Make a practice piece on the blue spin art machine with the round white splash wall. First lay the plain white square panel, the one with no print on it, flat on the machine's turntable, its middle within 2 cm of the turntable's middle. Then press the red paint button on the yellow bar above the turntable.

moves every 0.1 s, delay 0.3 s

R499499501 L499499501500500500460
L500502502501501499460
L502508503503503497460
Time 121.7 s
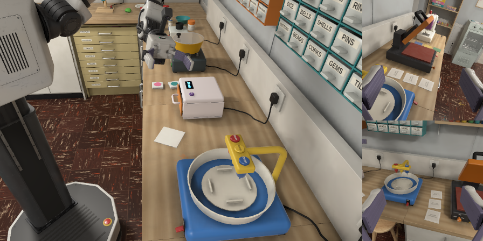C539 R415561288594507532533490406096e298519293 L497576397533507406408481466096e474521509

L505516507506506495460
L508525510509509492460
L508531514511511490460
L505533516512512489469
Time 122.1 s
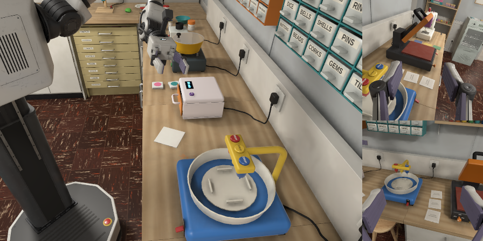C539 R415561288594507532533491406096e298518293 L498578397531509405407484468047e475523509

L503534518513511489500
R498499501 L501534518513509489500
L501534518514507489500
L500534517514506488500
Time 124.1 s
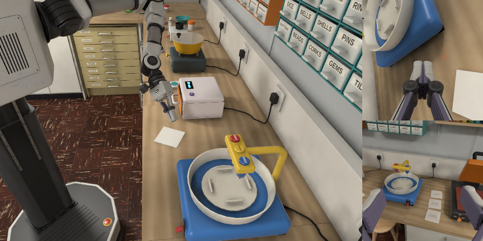C539 R415561288594507532533490406096e298518293 L497644431542560432432571520000e471566531

L489522531510501485500
L491519529509501487500
R498499501 L494513522506501491500
L497506511
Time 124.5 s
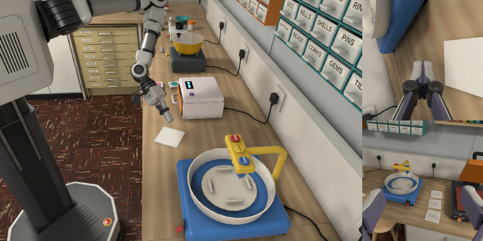C539 R415561288594507532533491406096e298518293 L493655443556557440451581531000e474566528

hold
hold
hold
hold
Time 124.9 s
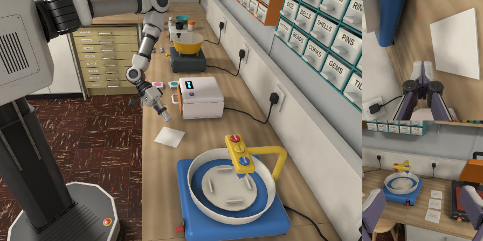C539 R415561288594507532533490406096e298518293 L491659449561554442460584537000e477568526

L499499501
L498498502
hold
hold
hold
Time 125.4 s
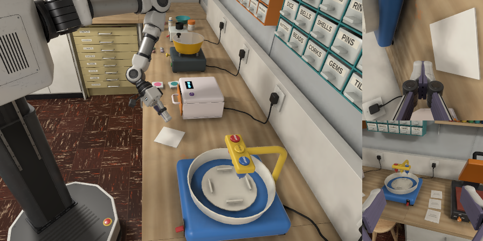C539 R415561288594507532533491406096e298518293 L491659449561555443460584537000e477568525

hold
L502507499
L503515498
L504524495
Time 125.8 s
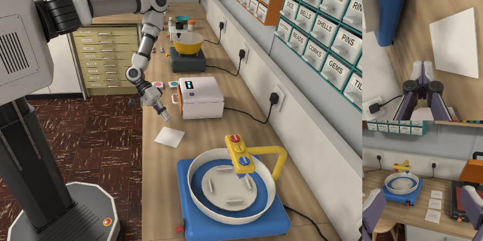C539 R415561288594507532533490406096e298518293 L491659450561555443460584537000e475569528

L504527495501500500500
L502526496
L499522499
L498518501500500500500
